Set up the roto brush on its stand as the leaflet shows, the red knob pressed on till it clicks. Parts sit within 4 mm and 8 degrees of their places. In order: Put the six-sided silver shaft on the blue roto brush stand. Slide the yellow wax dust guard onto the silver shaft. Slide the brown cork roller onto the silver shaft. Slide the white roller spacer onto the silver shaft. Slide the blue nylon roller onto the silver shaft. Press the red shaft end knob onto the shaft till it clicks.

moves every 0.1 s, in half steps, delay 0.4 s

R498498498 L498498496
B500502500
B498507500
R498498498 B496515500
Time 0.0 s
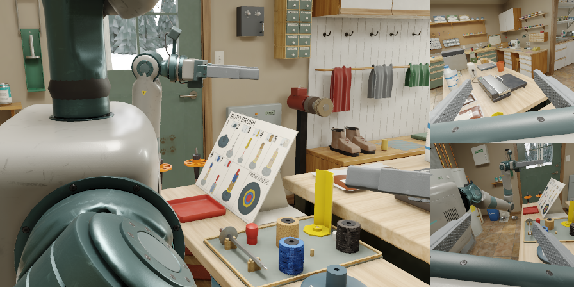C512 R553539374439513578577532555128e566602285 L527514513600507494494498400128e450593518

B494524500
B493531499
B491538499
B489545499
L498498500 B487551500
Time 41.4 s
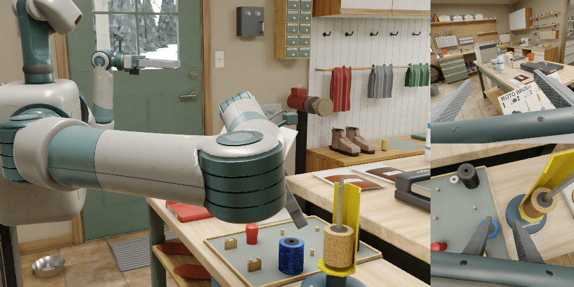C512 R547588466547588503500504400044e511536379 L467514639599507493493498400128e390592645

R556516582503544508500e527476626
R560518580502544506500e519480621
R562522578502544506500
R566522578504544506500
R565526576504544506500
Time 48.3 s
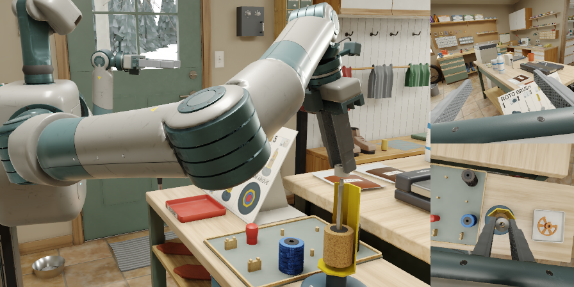C512 R562554445528595513542500409026e502522368 L467514638599507493493498400128e390593645

R498534498
R498552498
R498568498
R498578498
R498576498
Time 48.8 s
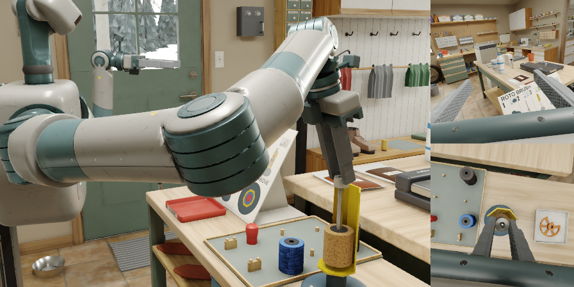C512 R562560445528595513542500409026e501524367 L467514638599507493493498400128e390593645

R498560498
R498542498
R498526498
R498520498
hold
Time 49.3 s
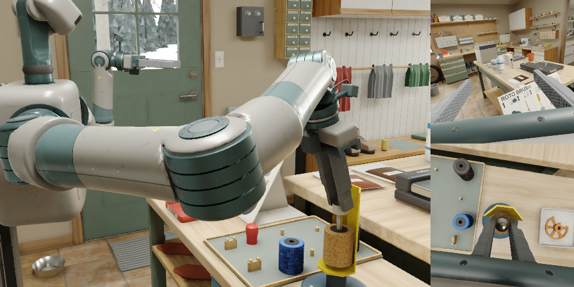C512 R562574445528595513541500409026e501531365 L467514638599507493493498400128e390593645

hold
hold
R498502500500500500510
hold
hold
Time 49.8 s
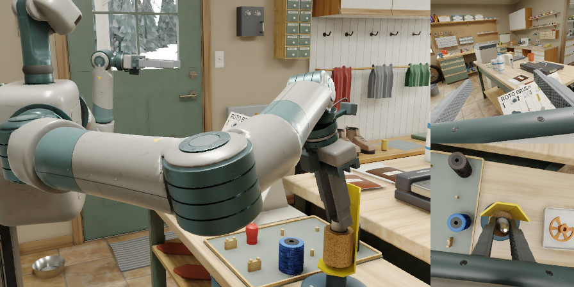C512 R562581445528595513541500409026e500534364 L467514638599507493493498400128e390593645

hold
R496496496
R485492491
R471486484
R448476476
R434468469e463482464
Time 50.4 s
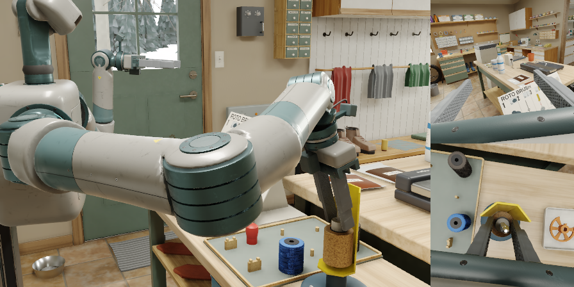C512 R562582445528595513541500409036e500534364 L467514638599507493493498400128e390593645

R434468469
R446476474
R469486484
hold
R496498498
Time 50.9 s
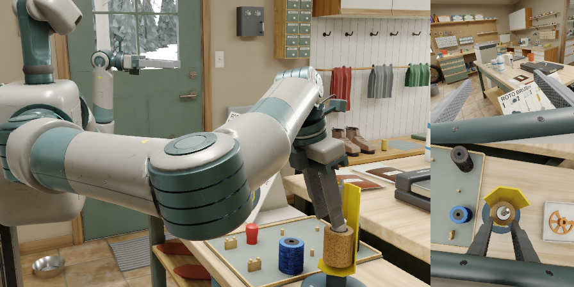C512 R554578441529595513541500409036e496533359 L467514638599507493493498400128e390593645

hold
hold
R495502508500504498540
R489506519502510496540
R483512537501518492523
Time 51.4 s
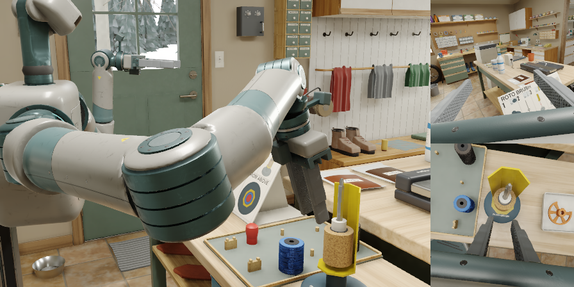C512 R548575438528595513541500409036e492531355 L467514638599507493493498400128e390593645

R478518554501524488500
R471524570503530486500
R468532580503534484500
R462538587503536484500
R462546591503536482500e579508603
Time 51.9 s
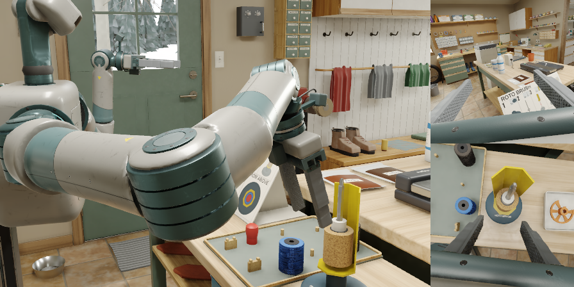C512 R546577441531594512537500407077e493531357 L467514638599507493493498400128e390593645

R462554589503534484500
R466564583503530486500
R478572564503524488500
R493576545503518492500
R504566522502512494500
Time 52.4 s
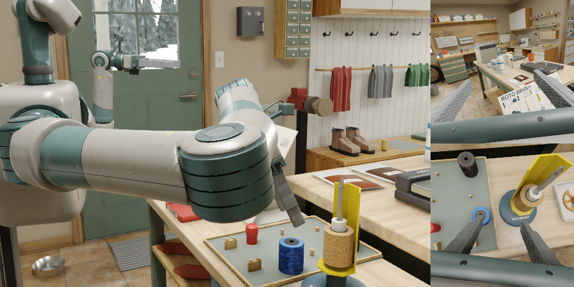C512 R540584459544590504512498401077e506533372 L467514638599507493493498400128e390592645

R508550505502508496500e507532520
R506528498
hold
hold
hold
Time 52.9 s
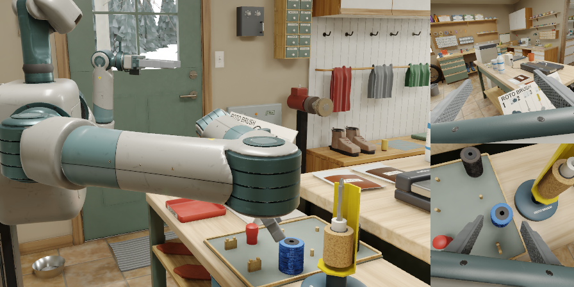C512 R536599472552586497494499400077e518542391 L467514639599507493493498400128e390593645

R506510498
R512520499
R520532499
R522538498
R522538496
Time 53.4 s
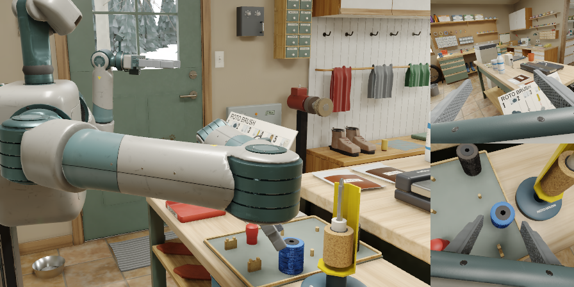C512 R537603472553585496492500400077e518544392 L467514639599507493493498400128e390592645

R520534497500500500500
R514520497
hold
hold
hold
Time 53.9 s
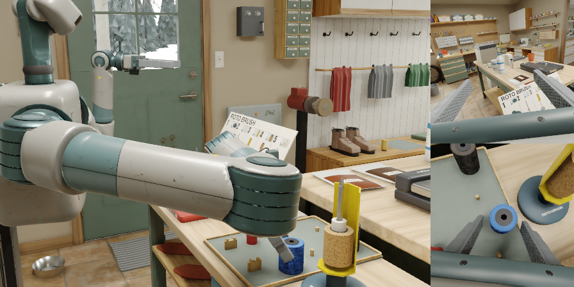C512 R542611472552585496492500400077e517548391 L467514639599507493493498400128e390593645

R498498498500500500460
R498498498500500500460
R498498498500500500460
R498498498500500500490
R498496498500500500490
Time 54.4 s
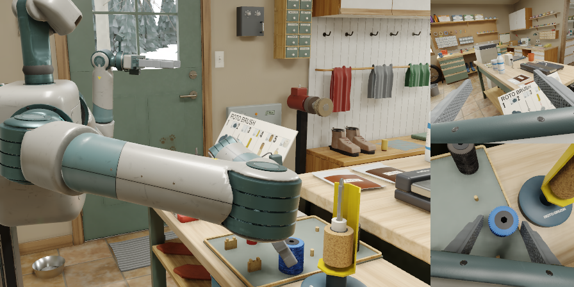C512 R543613472552585496492500400076e517550391 L467514639599507493493498400128e390593645

R498482498500500500490
R500464498
R500438498e502460498
R502416494500498500500e500446496
R505396488500494500500e493432482 Le500500500
R509386481500490500500e486432471
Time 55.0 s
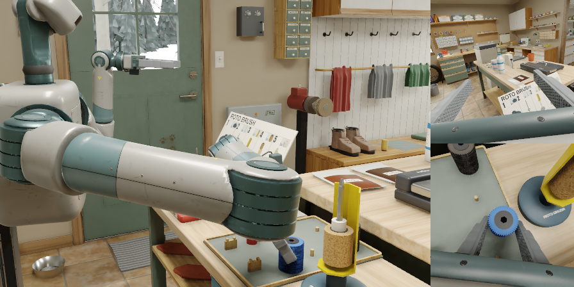C512 R543611472552585496493499400054e517549391 L467514639599507493493498400128e390593645

R514378475500486500500e477426458
R516374473500482500500
R518374469500482500500
R518374469500482500500
R518376469500482500500
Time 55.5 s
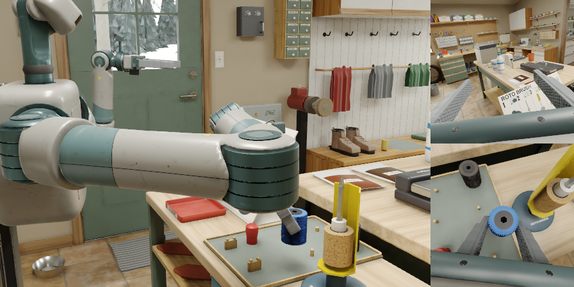C512 R544592470552585498497499400054e516538388 L467514639599507493493498400128e390593645

R520376469500480500500
R522378464500478498500e465454462
R525382458502476498500e463462461
R534400441502470498500e456480449
R541424429502466500500e454500441
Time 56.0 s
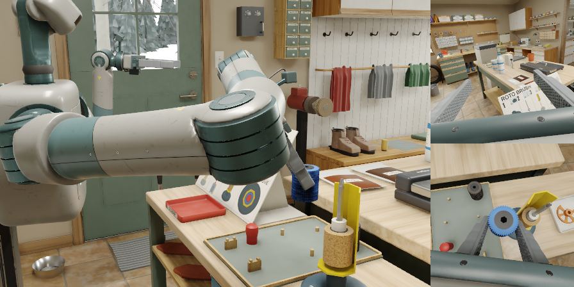C512 R548564464551586505511499401054e509524378 L467514638599507493493498400128e390593645

R545464423500466500500e456518441
R541496429500470498500
R528522448500480498500
R518530467500490498500
R507524485
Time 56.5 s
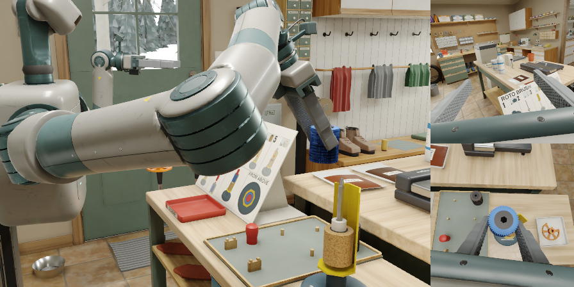C512 R555543453549586517532500405054e501518368 L467514639599507492493498400128e390593645

hold
hold
hold
hold
R498508498
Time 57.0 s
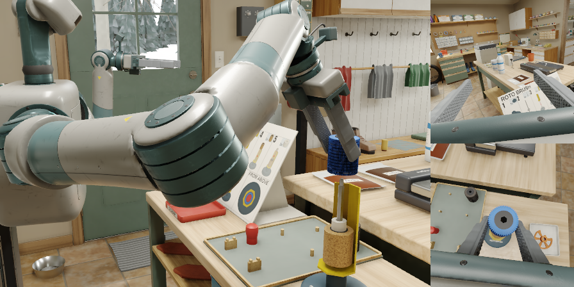C512 R561547444547585522543500410054e495523360 L467514638599507493493498400128e390593645

R496516498500498500500
R496526498
R496526498
R498524498
R498524500
R498530500
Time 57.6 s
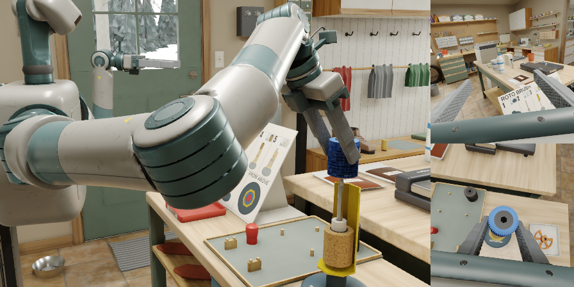C512 R561549444547585522543500410054e494524359 L467514638599507493493498400128e390593645

R498542500
R498560498
R498572498
R498564498
R498546498e493518490
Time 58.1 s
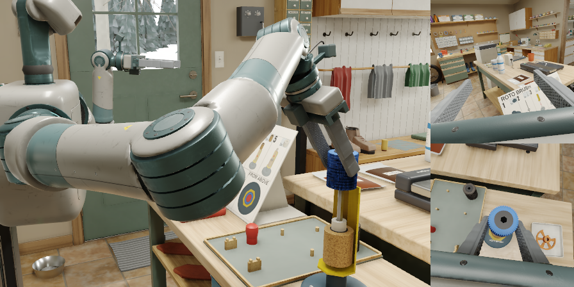C512 R561555444547585522543499410054e494527358 L467514638599507493493498400128e390593645

R498530498e496510494
R496520498e496502496
R496514498e500504500
hold
hold
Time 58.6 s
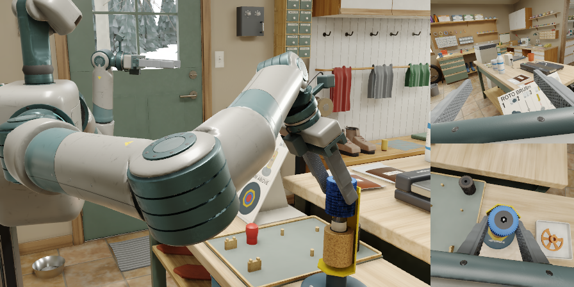C512 R561568444547585522543499410054e493533356 L467514638599507493493498400128e390593645

hold
hold
R498500498500500500515
hold
hold
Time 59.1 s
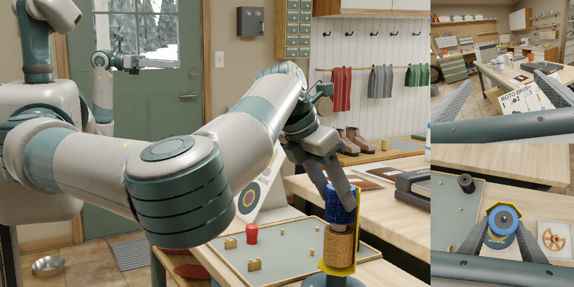C512 R561571444547585522543499410054e492533355 L467514638599507493493498400128e390593645

hold
R496496498
R485494493
R471488486
R450480475
R436474468
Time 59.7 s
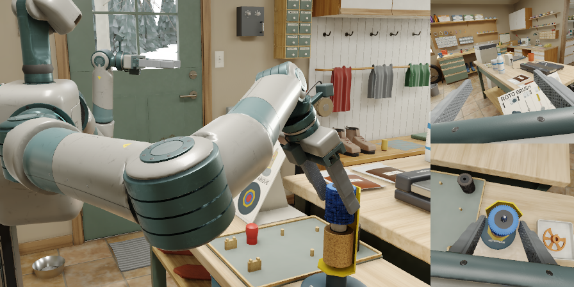C512 R561571444547585522543499410069e492534355 L467514638599507493493498400128e390593645

R436476468
R450480475
R471488486
hold
hold
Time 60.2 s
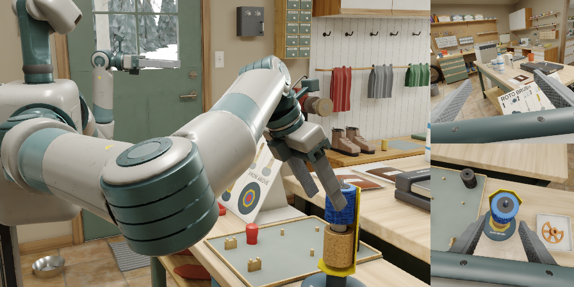C512 R552568440548585522543499410069e487533351 L467514638599507493493498400128e390593645

hold
hold
R491504513500500500481
R482510531
R470520560500498500500
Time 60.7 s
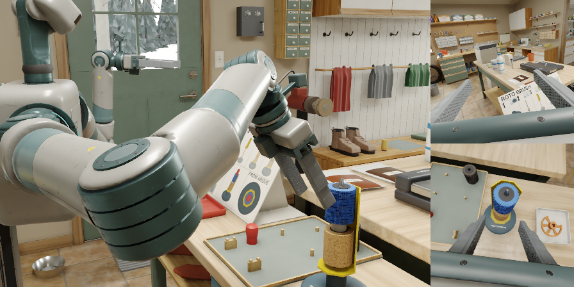C512 R547566438547585522543499410069e483533348 L467514638599507493493498400128e390593645

R460526583500496500500e551494542
R451532602500494500500e564492556
R448536610500494500500
R444540614
R446546614500494502500
R446548612e581508601
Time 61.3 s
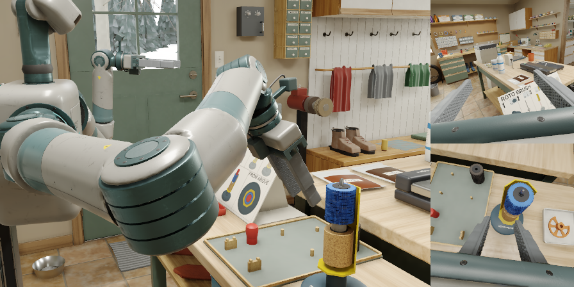C512 R543569446547585523544499410050e488532352 L467514638599507493493498400128e390593645

R446552610502494500500
R445556606
R447560606502496500500
R451564604500496500500
R455568601e551544627 Le500500498
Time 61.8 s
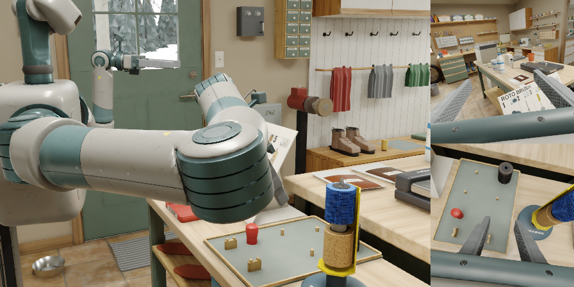C512 R532578471546586524548499412050e506533371 L467514638599507493493498400128e390593645

R466576585500496500500e537552604
R481580566e523558573
R495574540502498500500e509558541
R504556522502498500500
R505532508
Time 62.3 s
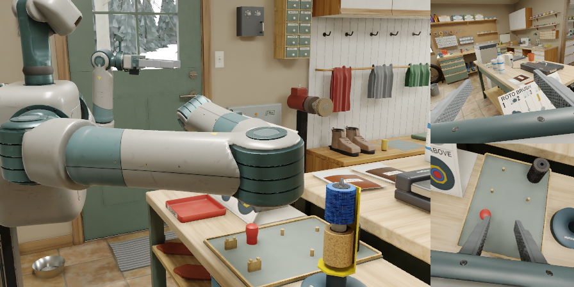C512 R521592495545585525550499413050e520540399 L467514639599507493493498400128e390592645

hold
hold
hold
hold
R504510502
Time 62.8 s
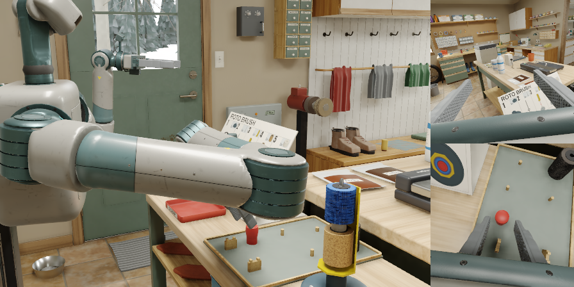C512 R520607505545585526551500414050e523550409 L467514638599507493493498400128e390592645

R510522505
R517534509
R519538511
R519538511
R517534509
